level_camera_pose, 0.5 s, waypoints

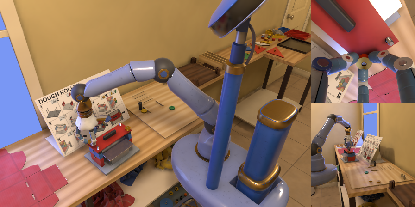R -294 776 811, -1 100 0, -42 0 -91, 20, tips 0 -17 146, 16 9 146, -15 9 146. Base. Camera 909, 0 58 82, 100 1 0
R427694453499600500458500409020t500500500i500500500m500500500 B500500500

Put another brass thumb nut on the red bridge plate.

R427694453499600500400499498005t501507497i489494495m510493495
